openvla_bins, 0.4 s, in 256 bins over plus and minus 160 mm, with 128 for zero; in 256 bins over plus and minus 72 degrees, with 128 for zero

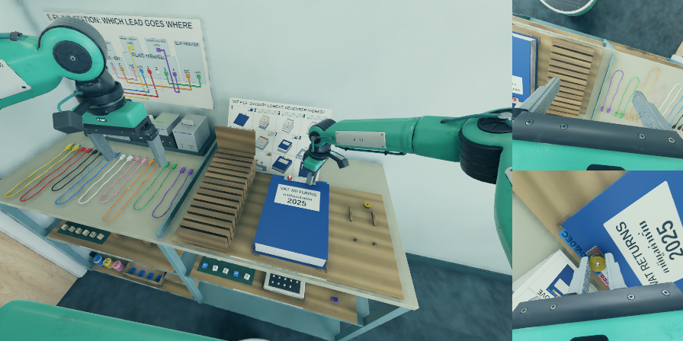R 208 32 799, 0 71 71, -63 55 -55, 23. L -260 -28 456, 0 71 70, -99 -11 11, 110. Base. Camera 680, 0 -71 -70

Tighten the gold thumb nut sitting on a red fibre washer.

128 128 128 129 128 128 89 128 128 128 128 128 128 255 128 128 128
